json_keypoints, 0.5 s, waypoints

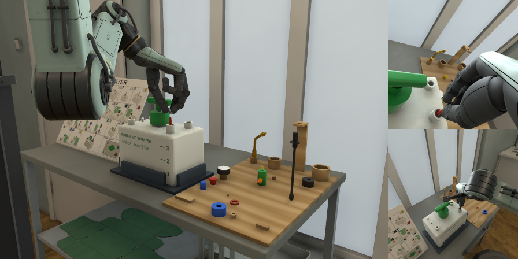R 167 427 225, 9 3 -100, 95 30 9, 3, tips 20 45 149, 31 67 150, 8 66 150, -13 50 69. Base. Camera 301 -458 385, -7 97 -24, 100 7 -1
{"arm": {"points": [156.4, 423.6, 344.5, 155.9, 423.3, 223.9, 177.7, 430.2, 226.0], "thumb": [20.4, 44.5, 148.9], "index": [30.7, 67.0, 149.9], "middle": [7.8, 66.1, 149.9], "ring": [-13.3, 50.4, 69.1]}, "base": [0.0, 0.0, 0.000]}

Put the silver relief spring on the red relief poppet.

{"arm": {"points": [154.9, 423.7, 328.3, 155.8, 424.0, 207.9, 174.8, 430.0, 209.7], "thumb": [20.5, 52.2, 146.4], "index": [30.3, 64.3, 149.0], "middle": [7.6, 61.7, 147.8], "ring": [-13.3, 50.0, 69.9]}}
